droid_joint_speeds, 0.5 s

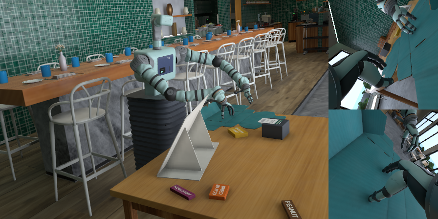R joints 54 9 -26 56 80 -80 -29, 559 2 14, 1 0 -100, 22 97 0, 76, tips 12 -3 105, 17 81 106, 4 90 105. L joints 63 55 -82 65 5 28 40, 632 221 57, 48 -27 -83, -37 80 -48, 35, tips 13 -15 104, 18 -63 105, 4 -63 105. Torso joints 252. Base. Camera 1487 -1825 642, -60 76 -26, 80 60 -10

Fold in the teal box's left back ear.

[0.00, 0.00, 0.00, 0.00, 0.00, 0.00, 0.00, 0.25, 0.000, 0.000, 0.000, 0.000, 0.000, 0.000, 0.000, 0.000, 0.000, -0.08, -0.28, 0.07, -0.22, -0.01, -0.04, -0.10, 0.56, 0.000, 0.000, 0.000, 0.000, 0.000, 0.000, 0.000, 0.000, 0.000, 0.000, 0.000, 0.000, 0.000]
